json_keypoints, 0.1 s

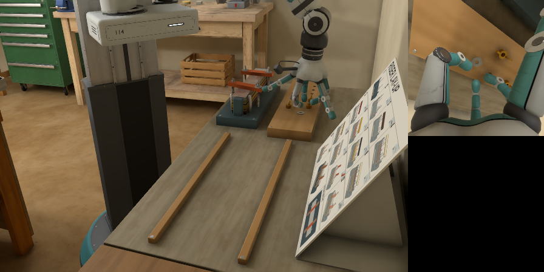R 476 415 28, -7 -4 -100, -35 94 -1, 33, tips 0 -25 132, 124 -41 116, 14 20 132, -15 20 132, -111 -36 131. Camera 1382 -328 491, -82 37 -44, 43 90 -5
{"arm": {"points": [484.5, 419.9, 147.8, 485.5, 390.4, 28.5, 466.8, 440.3, 27.9], "thumb": [0.0, -24.7, 132.3], "index": [123.7, -40.6, 116.0], "middle": [14.3, 19.7, 132.4], "ring": [-14.8, 20.0, 132.4], "little": [-111.3, -36.3, 130.6]}}

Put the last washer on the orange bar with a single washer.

{"arm": {"points": [468.1, 406.4, 122.8, 476.9, 382.2, 2.7, 458.4, 432.0, 3.0], "thumb": [0.0, -24.2, 132.3], "index": [109.7, -35.6, 131.0], "middle": [14.5, 19.6, 132.3], "ring": [-14.7, 20.3, 132.3], "little": [-113.2, -37.0, 128.6]}}
